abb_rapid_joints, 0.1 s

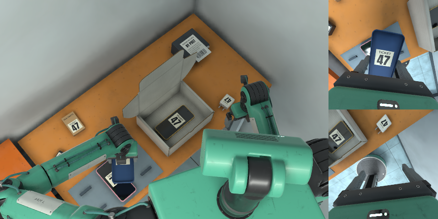R joints -5 6 3 119 6 -114 0, 405 -294 167, 0 0 -100, 0 -100 0, 110. L joints 48 42 -89 112 51 -77 58, 413 162 131, -1 -1 -100, -28 -96 1, 78. Torso joints 930. Base. Camera -76 240 1629, 38 -17 -91, -34 -94 4
T_ROB_R: MoveAbsJ [-4.7,5.7,3.4,118.8,6.4,-114.2,-0.2], vmax, fine, tool0;
T_ROB_R: g_MoveTo 110.0;
T_ROB_L: MoveAbsJ [47.9,42.2,-89.0,112.3,50.5,-77.2,58.0], vmax, fine, tool0;
T_ROB_L: g_MoveTo 77.5;
Set_torso [930.2];
Set_base [0.0,0.0,0.0];

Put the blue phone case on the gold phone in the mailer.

T_ROB_R: MoveAbsJ [-4.8,5.7,3.4,119.0,6.5,-114.3,-0.3], vmax, fine, tool0;
T_ROB_L: MoveAbsJ [51.2,33.7,-90.8,106.1,52.1,-78.0,48.8], vmax, fine, tool0;
T_ROB_L: g_MoveTo 72.6;
Set_base [0.0,-0.2,0.0];
